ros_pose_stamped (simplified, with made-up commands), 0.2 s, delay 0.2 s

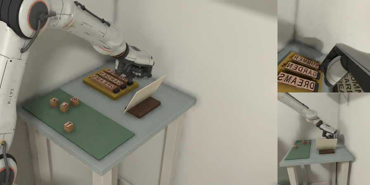R 759 30 43, 14 9 -99, 94 -34 11, 0, tips 30 63 114, 25 64 175, 9 62 106, -14 57 94, -32 55 85. Camera -270 -539 769, 74 38 -55, 49 -87 6
pose: {position: {x: 0.7587, y: 0.0303, z: 0.0432}, orientation: {x: 0.813, y: 0.576, z: 0.086, w: 0.004}}
gripper: {position: 0.0000}
thumb: {thumb_x: 0.0301, thumb_y: 0.0627, thumb_z: 0.1138}
index: {index_x: 0.0250, index_y: 0.0643, index_z: 0.1754}
middle: {middle_x: 0.0086, middle_y: 0.0618, middle_z: 0.1058}
ring: {ring_x: -0.0144, ring_y: 0.0566, ring_z: 0.0940}
little: {little_x: -0.0318, little_y: 0.0549, little_z: 0.0848}

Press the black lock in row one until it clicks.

pose: {position: {x: 0.7546, y: 0.0327, z: 0.0379}, orientation: {x: 0.815, y: 0.575, z: 0.071, w: -0.005}}
thumb: {thumb_x: 0.0297, thumb_y: 0.0629, thumb_z: 0.1144}
index: {index_x: 0.0239, index_y: 0.0712, index_z: 0.1776}
middle: {middle_x: 0.0084, middle_y: 0.0618, middle_z: 0.1057}
ring: {ring_x: -0.0144, ring_y: 0.0566, ring_z: 0.0939}
little: {little_x: -0.0317, little_y: 0.0549, little_z: 0.0847}
